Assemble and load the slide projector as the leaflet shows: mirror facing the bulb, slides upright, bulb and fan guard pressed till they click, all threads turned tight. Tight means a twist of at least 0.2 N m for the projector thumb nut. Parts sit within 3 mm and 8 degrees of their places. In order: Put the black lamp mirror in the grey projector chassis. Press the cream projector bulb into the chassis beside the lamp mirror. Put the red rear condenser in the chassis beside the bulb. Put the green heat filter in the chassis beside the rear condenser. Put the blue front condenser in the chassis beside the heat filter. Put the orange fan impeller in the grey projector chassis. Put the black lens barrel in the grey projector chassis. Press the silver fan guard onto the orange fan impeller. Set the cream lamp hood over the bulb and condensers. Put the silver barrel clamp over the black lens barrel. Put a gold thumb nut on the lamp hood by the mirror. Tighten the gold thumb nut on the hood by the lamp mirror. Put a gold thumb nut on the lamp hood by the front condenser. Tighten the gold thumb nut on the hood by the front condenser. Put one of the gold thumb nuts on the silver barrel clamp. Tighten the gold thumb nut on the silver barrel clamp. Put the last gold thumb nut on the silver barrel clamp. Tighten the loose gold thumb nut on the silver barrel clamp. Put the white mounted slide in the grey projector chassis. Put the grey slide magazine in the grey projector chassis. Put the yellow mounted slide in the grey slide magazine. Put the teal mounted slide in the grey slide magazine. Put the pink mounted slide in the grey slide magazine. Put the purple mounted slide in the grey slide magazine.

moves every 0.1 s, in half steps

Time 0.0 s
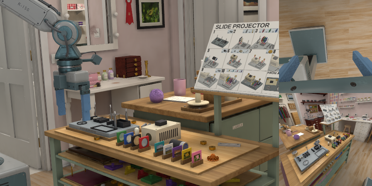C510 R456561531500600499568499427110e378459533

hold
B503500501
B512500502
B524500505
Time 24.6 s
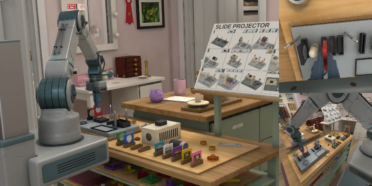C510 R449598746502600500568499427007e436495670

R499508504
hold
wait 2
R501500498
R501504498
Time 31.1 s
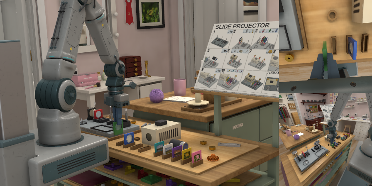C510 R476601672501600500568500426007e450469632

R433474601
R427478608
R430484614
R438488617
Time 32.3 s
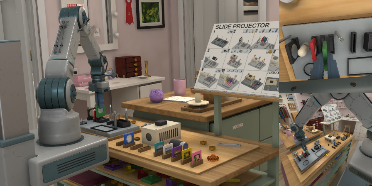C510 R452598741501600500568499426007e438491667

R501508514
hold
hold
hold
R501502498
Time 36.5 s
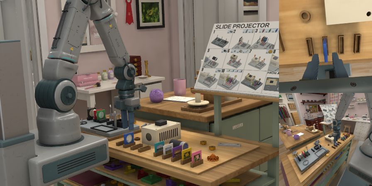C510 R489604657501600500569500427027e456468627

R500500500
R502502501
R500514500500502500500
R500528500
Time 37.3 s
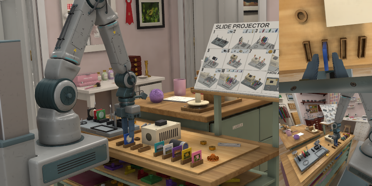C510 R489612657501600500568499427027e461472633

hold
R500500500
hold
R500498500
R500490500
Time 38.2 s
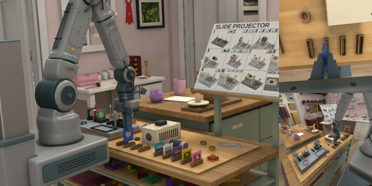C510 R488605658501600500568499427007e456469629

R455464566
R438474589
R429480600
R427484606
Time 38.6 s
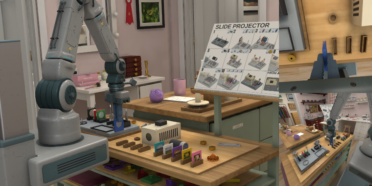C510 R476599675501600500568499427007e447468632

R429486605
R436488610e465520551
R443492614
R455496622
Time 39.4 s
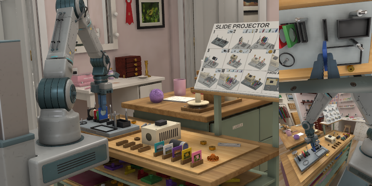C510 R457596723501600499568499427007e438482657

R495510595
R497512563
R499512533
R501506511
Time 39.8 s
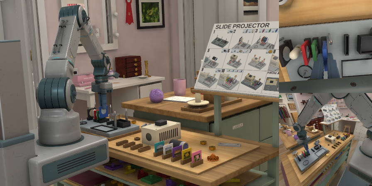C510 R456598738501600500568499427007e438491666

hold
hold
hold
R501502498
R503506500
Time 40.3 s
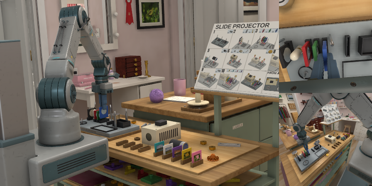C510 R456599738501600500568499427007e439491666

R503510500
R502512501
R500512500
R500512500
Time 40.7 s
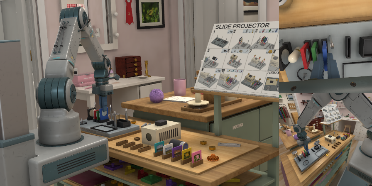C510 R457601738501600500568499427007e439492667

R502514501
R502516501
R503512500
R503510500
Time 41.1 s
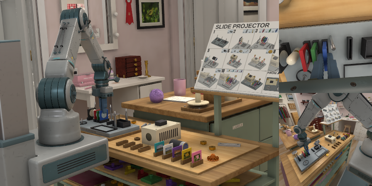C510 R456603738501600500568499427007e439493668

hold
hold
R502500501500500500510
R502496501500500500506
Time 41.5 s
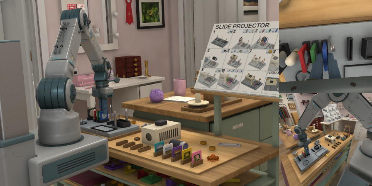C510 R457604738501600500568499427017e439494669

R501486498
R504472495
R515466479
R532466459
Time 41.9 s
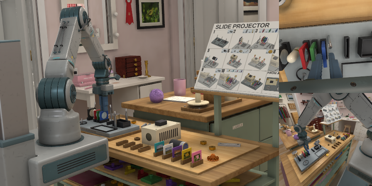C510 R458600736501600500568499427013e440491666

R555474431
R572486412500500500504
R584496398
R585500393
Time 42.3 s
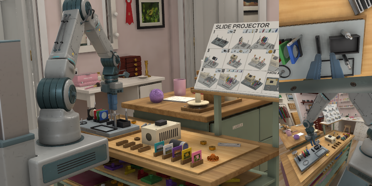C510 R471596720501600500568499427017e446482656

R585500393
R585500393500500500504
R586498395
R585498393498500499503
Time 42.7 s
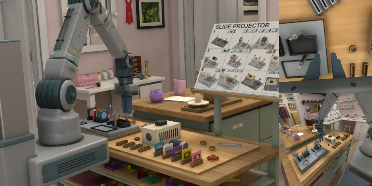C510 R489596698501600501568500427021e454476645

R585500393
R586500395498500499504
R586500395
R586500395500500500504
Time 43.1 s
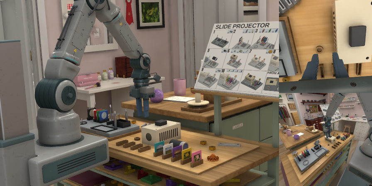C510 R507596676501600500568499427028e461474635

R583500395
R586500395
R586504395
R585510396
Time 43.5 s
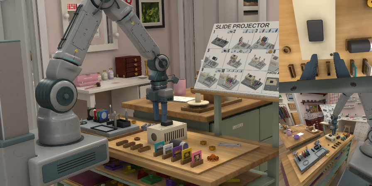C510 R524597654501600500568499427032e470474626

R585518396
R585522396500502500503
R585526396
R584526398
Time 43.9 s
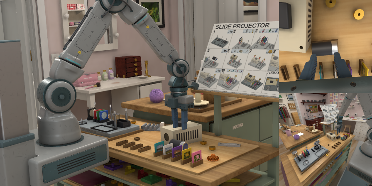C510 R541601633500600500568500426035e482478619

R584528398
R584528398
R577528403
R567528415
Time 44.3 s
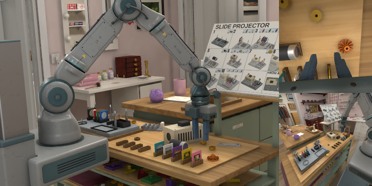C510 R558607612500600499568500426035e495486610

R546526442
R527522468
R512512489
hold
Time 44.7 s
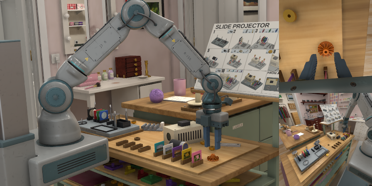C510 R565611603500600499568500426035e501491605

hold
hold
hold
R500514500
R500528500498498499500
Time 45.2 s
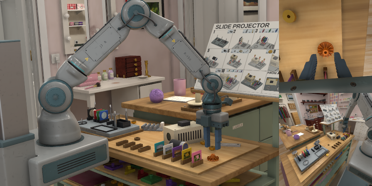C510 R565612603500600499568499426035e502492605

R500536500
R500534500
R500524500
R501512498500500500465
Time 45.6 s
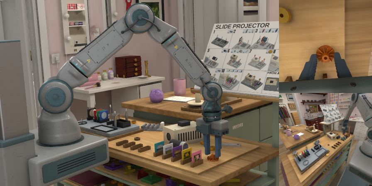C510 R565618603501600498568498427035e505495606

hold
hold
hold
R499498502
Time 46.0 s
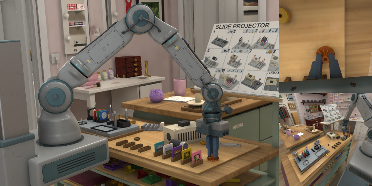C510 R565619603501600499568499427013e505496606

R496486505
R491470508
R472456526
R452452548
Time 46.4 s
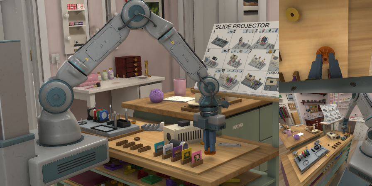C510 R561612607501600499568498427013e501491607

R428454570e438448542
R413458584
R407460592
R405462590
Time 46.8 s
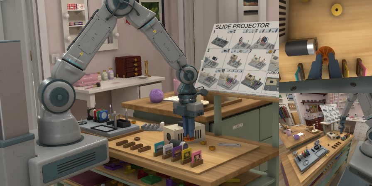C510 R544604624501600499568498427013e487481616

R405462590
R405462590
R406462593
R407466592
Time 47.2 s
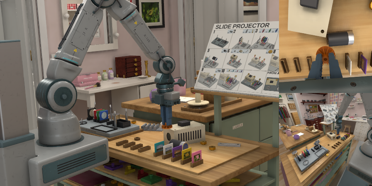C510 R525596643501600499568498427013e471472621

R406474593
R404482592
R403492593
R403498593
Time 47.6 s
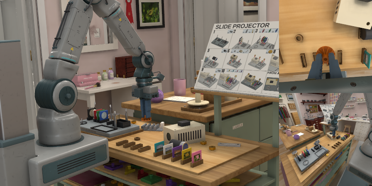C510 R505593662501600499568498427013e459469626

R404500595
R404500595
R403500596
R402502595
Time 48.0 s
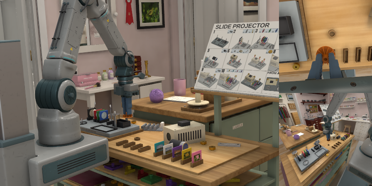C510 R485593682501600499568498427013e451469633

R403504593
R403508593
R404510595
R404514595
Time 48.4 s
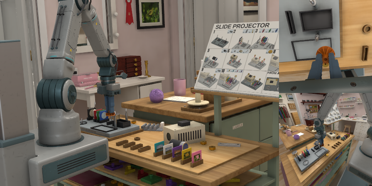C510 R465595701501600499568498427013e444473642

R404516595
R404516595
R404514595
R406516593
